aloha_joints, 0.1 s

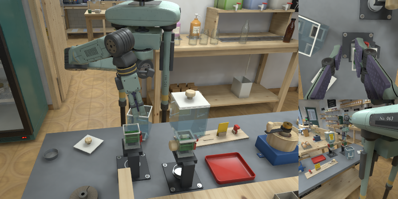R joints 50 105 -66 98 -61 103 -50, 679 60 235, -5 21 -98, 95 30 1, 23. Torso joints 590. Base. Camera 1320 168 637, -87 -9 -49, -11 99 1
[0.870, 1.834, -1.150, 1.705, -1.067, 1.791, -0.877, 0.19, 0.590, 0.000, 0.000, 0.000]

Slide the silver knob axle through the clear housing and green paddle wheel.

[0.832, 1.849, -1.169, 1.847, -1.066, 1.733, -0.743, 0.47, 0.590, 0.000, 0.000, 0.000]
